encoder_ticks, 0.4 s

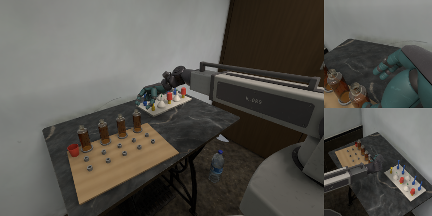R joints -7 85 94 53 -62 -18, 657 254 137, -28 64 -71, 92 40 0, 51, tips 15 15 122, 24 80 123, 6 81 123, -8 31 78, -18 32 70. Torso joints 561. Base. Camera -5 488 499, 78 -40 -48, -45 -89 1
1968,3013,94,2655,1339,1849,51,15,15,122,24,80,123,6,81,123,-8,31,78,-18,32,70,561,0,0,2048

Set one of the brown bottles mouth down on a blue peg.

1933,2935,94,2686,1412,1797,47,15,18,122,24,79,123,6,78,123,-8,31,77,-18,32,71,561,0,0,2048
